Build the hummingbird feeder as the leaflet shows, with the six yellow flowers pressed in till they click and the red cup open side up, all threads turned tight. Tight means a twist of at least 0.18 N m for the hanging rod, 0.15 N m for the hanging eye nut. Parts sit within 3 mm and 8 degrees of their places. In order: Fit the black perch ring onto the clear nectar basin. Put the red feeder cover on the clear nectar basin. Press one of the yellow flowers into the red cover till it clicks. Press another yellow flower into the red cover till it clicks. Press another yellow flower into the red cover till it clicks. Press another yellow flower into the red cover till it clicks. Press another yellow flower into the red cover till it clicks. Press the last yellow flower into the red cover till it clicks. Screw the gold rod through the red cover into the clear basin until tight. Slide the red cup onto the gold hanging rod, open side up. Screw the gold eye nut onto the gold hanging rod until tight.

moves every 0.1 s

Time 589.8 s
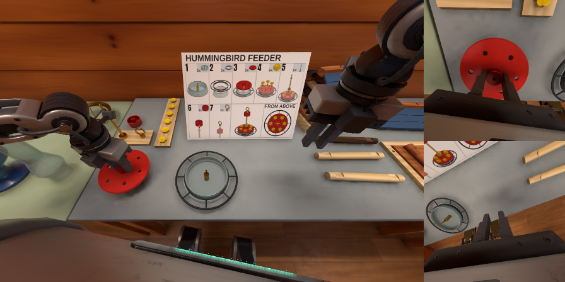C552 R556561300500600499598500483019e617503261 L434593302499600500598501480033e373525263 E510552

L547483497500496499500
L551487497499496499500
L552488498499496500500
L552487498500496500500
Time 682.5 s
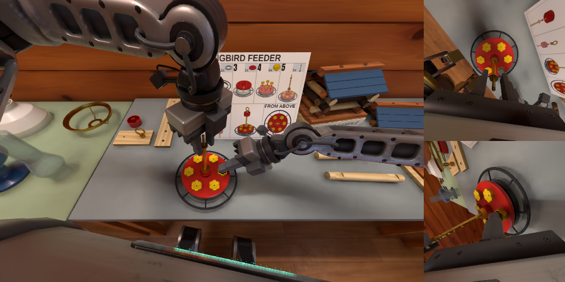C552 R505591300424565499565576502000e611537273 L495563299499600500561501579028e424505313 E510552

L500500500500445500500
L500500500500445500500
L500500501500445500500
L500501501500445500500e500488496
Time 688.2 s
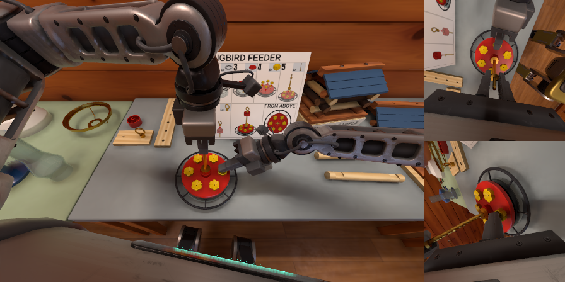C552 R505591300424565499565576502000e611536273 L495563299500600500500500400017e425516316 E510552

hold
hold
L500500500
L500500500500495500500
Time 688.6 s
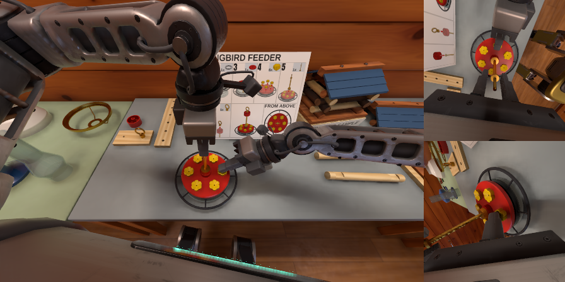C552 R505591300424565499565576502000e611536273 L495563299500600500500500400028e425516316 E510552

L500500501500476500500
L500500501500457500500e498493499
L500500500500449500500
L500501500500448500500
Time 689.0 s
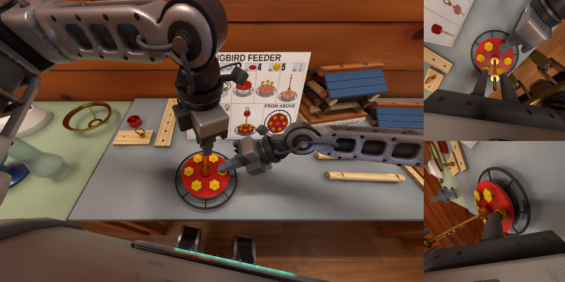C552 R505591300424565499565576502000e611536273 L495563299500600500550500413028e425514315 E510552

L500501501500447500500e499491498
L500500501499447500500
L500500500500447500500
L500500500500447500500
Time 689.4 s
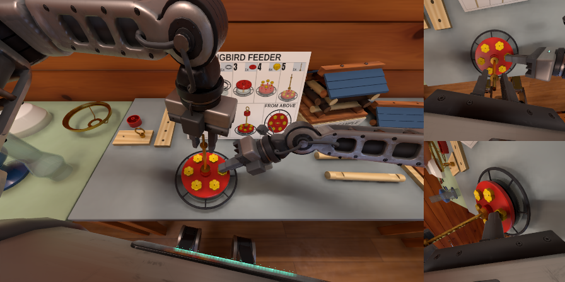C552 R505591300424565499565576502000e611536273 L495563299499600500596501474028e425510315 E510552

L500500501500447500500e499491498
L500500501500447500500
L500501501500447500500
L500501500500447500500e499490497
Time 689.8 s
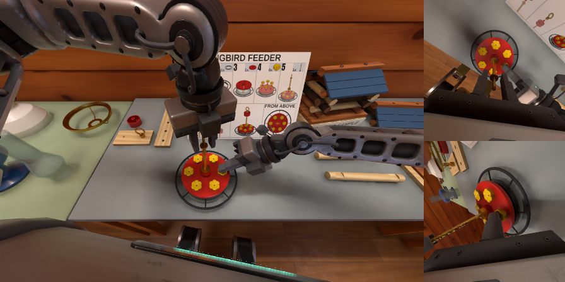C552 R505591300424565499565576502000e611536273 L495563299499600500587501549028e424507314 E510552

L500500500500447500500
L500500501500447500500
L500500501500447500500
L500500501500447500500
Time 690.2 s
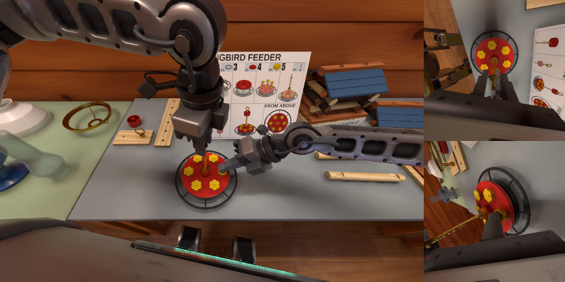C552 R505591300424565499565576502000e611536273 L495563300500600500527500596028e424503313 E510552

L500500500500448500500e500488496
L500500500501447500500
L500501500500447500500
L500501501500447500500
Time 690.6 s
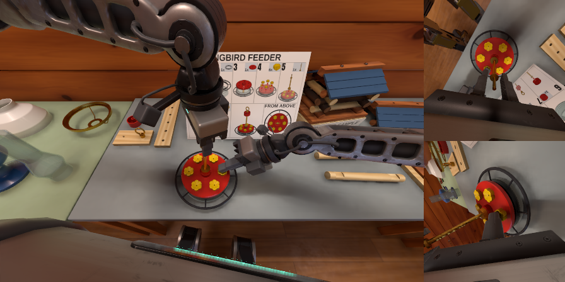C552 R505591300424565499565576502000e611536273 L495563299500600500460500592028e424499311 E510552

L500500502500447500500e501489496
L500500501500447500500
L500500500500447500500
L500500500500447500500e503487494
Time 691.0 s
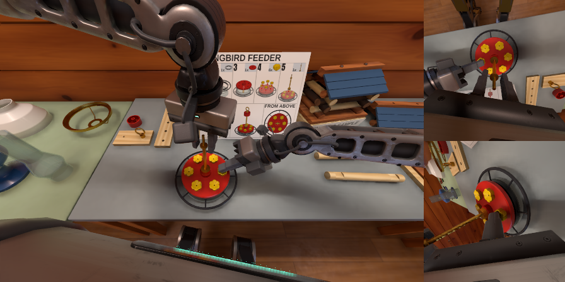C552 R505591300424565499565576502000e611536273 L495563300500600500407500537028e425494309 E510552

L500500501500447500500
L500500501500452500500
L500500501500471500500
hold
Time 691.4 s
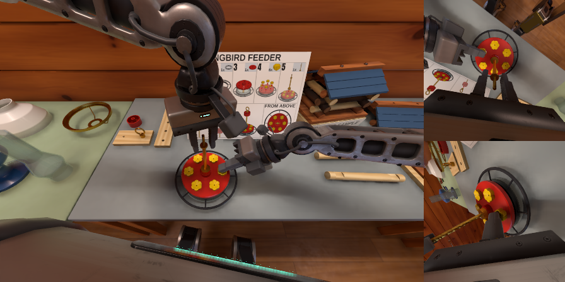C552 R505591300424565499565576502000e611536273 L495563299500600500406500466028e425490307 E510552

hold
L500501500500500500472
hold
hold
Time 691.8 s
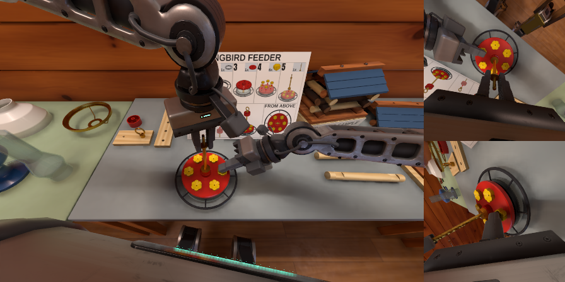C552 R505591300424565499565576502000e611536273 L495563299500600500407500464017e426490307 E510552

hold
hold
L500500501500514500500
L500500501500535500500
L500500501499549500500e499510505
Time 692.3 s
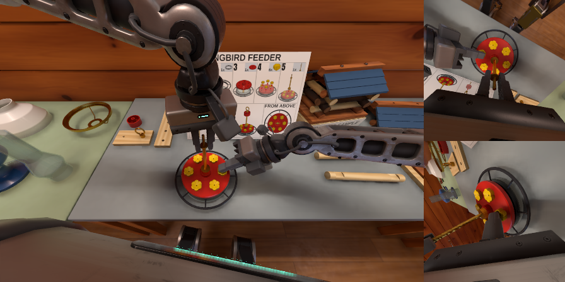C552 R505591300424565499565576502000e611536273 L495563299500600500402500478017e425491308 E510552

L500500501499552500500
L500500501500553500500
L500500501500553500500
L500500501500553500500
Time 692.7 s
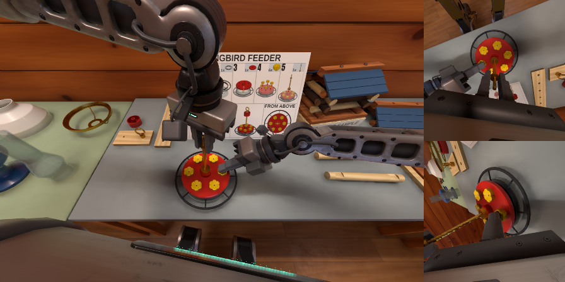C552 R505591300424565499565576502000e611537273 L495563299500600500415500552017e425497310 E510552

L500500501500553500500e499509503
L500501501500553500500
L500501501500553500500
L500501501500553500500
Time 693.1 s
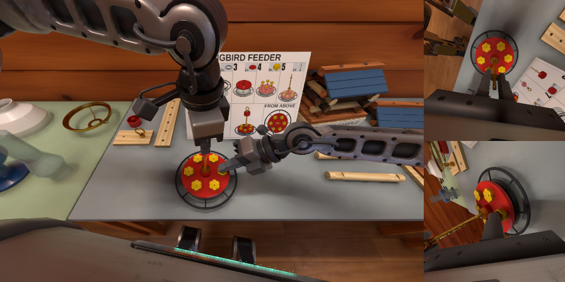C552 R505591300424565499565576502000e611536273 L495563299499600500486500599017e425501312 E510552

L500501501500553500500e497508503
L500501501500553500500
L500501501499553500500
L500501501499553500500
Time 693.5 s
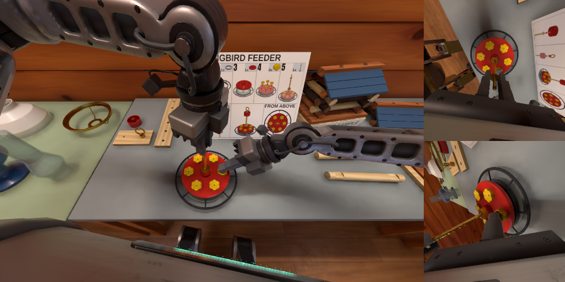C552 R505591300424565499565576502000e611536273 L495563299500600500551500586017e424505313 E510552

L500501502500553500500e499507502
L500501502500553500500
L500501502500553500500
L500501502500553500500
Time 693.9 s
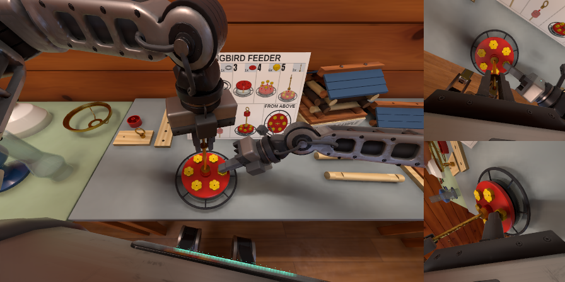C552 R505591300424565499565576502000e611537273 L495564299500600500599500515017e424509314 E510552

L500501502500553500500e500506501
L500501502500553500500
L500501502500553500500
L500501502500553500500
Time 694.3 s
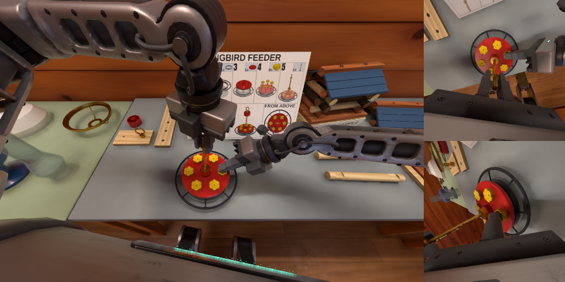C552 R505591300424565499565576502000e611536273 L495563299500600500586500449017e424512315 E510552

L501501502500553500500
L501501501500553500500e501504501
L500501501500554500500
L499501501500541500500
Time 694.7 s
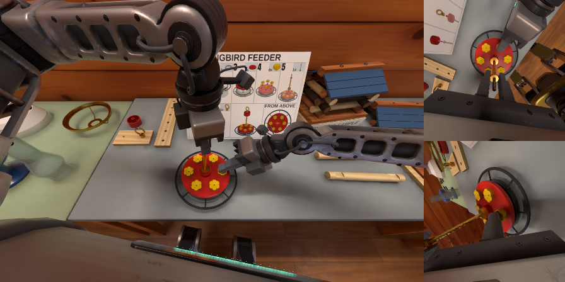C552 R505591300424565499565576502000e611536273 L495563299500600500517500401018e425515315 E510552

L499501501500520501500
hold
hold
L500501501500500500517
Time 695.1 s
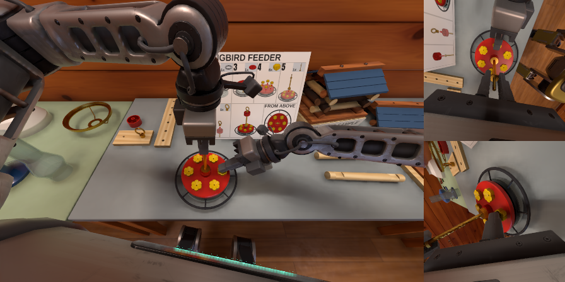C552 R505591300424565499565576502000e611536273 L495563299500600500499500400017e425515316 E510552

hold
hold
hold
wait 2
L500488500
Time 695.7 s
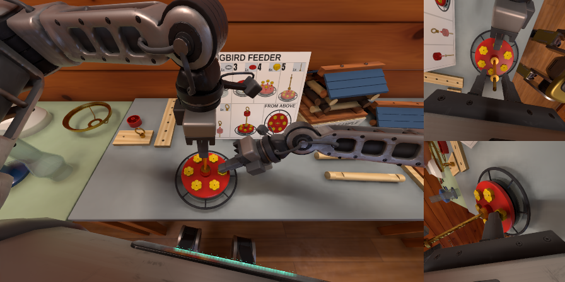C552 R505591300424565499565576502000e611536273 L495563299500600500499500400034e425515316 E510552

L500476501
L499466501
L496464503499497499500
L484477514499487499500
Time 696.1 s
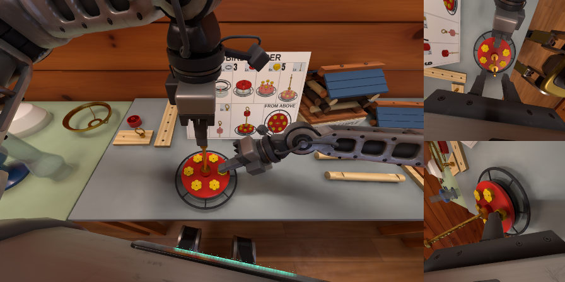C552 R505591300424565499565576502000e611536273 L494550300500600500501500400034e425509314 E510552

L470496525500477500540
L462511530500472501500e459508485
L460518531500471501500e459510482
L460520532500470500500
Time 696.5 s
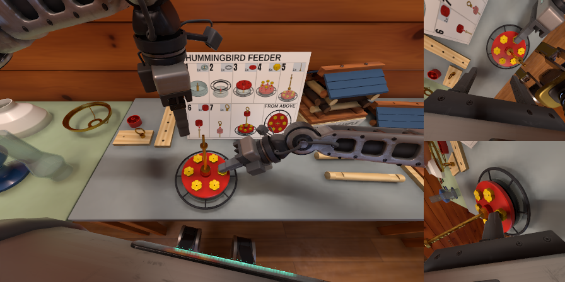C552 R505591300424565499565576502000e611536273 L482552310500600500533500405074e409512308 E510552

L461521532500470500500
L461521532500470500500
L461520532500471501500
L460520532500471501500
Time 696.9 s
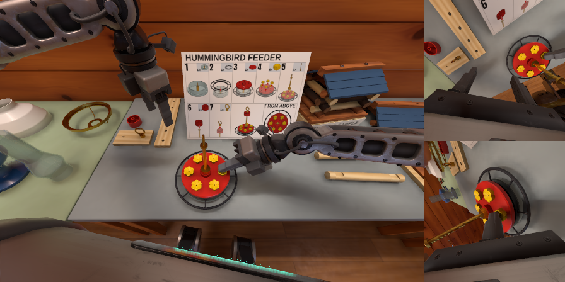C552 R505591300424565499565576502000e611536273 L463561325500600499574499433074e396518300 E510552

L460521532500471500500
L460521532501470500500
L461520532501470501500e489503488
L461520532500471501500
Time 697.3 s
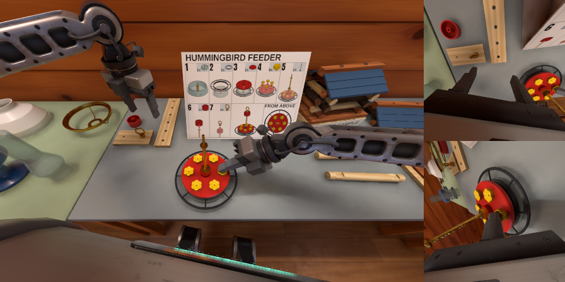C552 R505591300424565499565576502000e611536273 L446570338500600500596500471074e389521294 E510552

L461520532500471500500
L460521531500471500500
L461521531500471500500
L461520531500470501500
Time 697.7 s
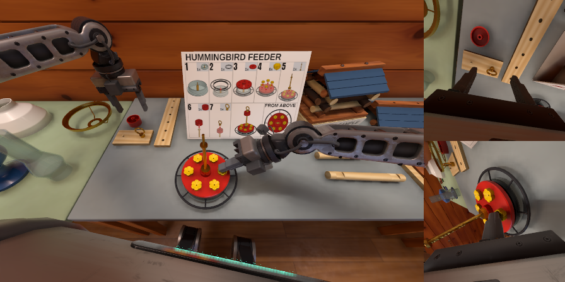C552 R505590300424565499565576502000e611536273 L428578351501600499599499514074e388524292 E510552

L463521531501471501500
L469527526501476500500
L477532519501483500500
L488530511500491500500
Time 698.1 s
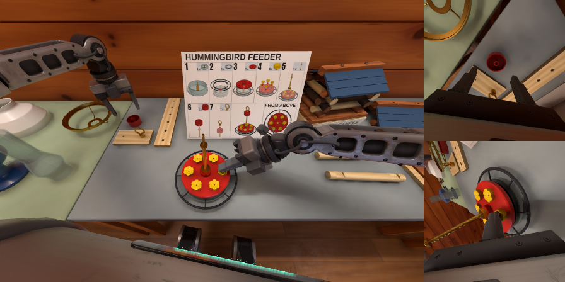C552 R505590300424565499565576502000e611536273 L416588361501600499589500546074e390528295 E510552

L497523505
L500513501
L501505500
hold
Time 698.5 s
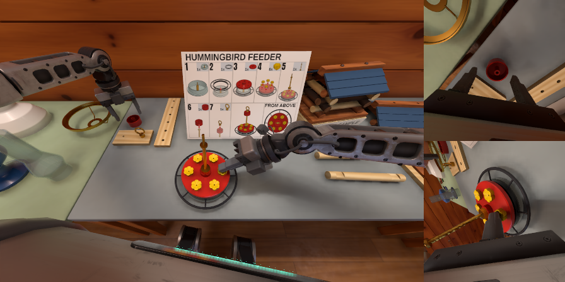C552 R505590300424565499565576502000e611536273 L414596363501600499586500551074e391530296 E510552

hold
hold
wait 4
L502509503500500501500
L504518505501500501500
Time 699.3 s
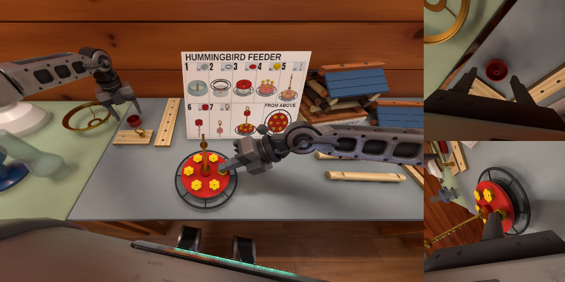C552 R505590300424565499565576502000e611536273 L414597364500600500586500551074e392530296 E510552

L503522504
L501519502
L501511501
L500504500
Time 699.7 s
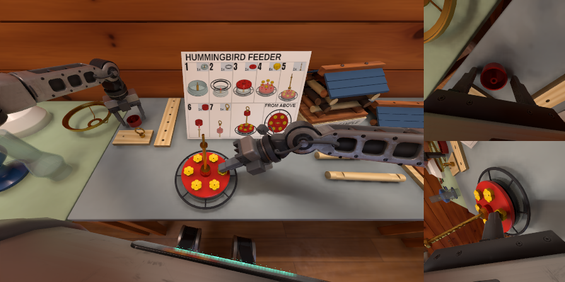C552 R505590300424565499565576502000e611536273 L415604364500600500586500550074e394533298 E510552

hold
L500500500500500500460
L500500501500500500460
L500500501500500500460
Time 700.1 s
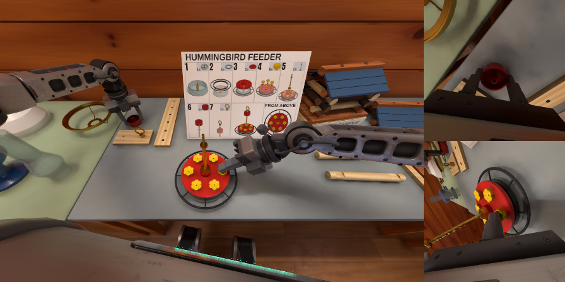C552 R505590300424565499565576502000e611536273 L415604364500600501586500550053e393533297 E510552

L500501501500500500490
L501501500500500500490
L500501500500500500490
hold
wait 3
